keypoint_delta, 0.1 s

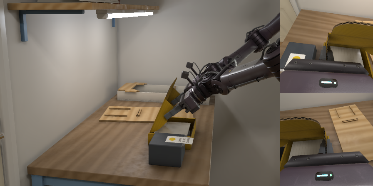R 147 382 1440, -76 63 18, 24 0 97, 2. L 104 383 1242, -76 63 16, 19 -1 98, 2. Base. Camera 509, 0 23 97, 100 0 0

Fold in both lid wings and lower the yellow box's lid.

R523532495479467508476467499 L522531495478467502480467511
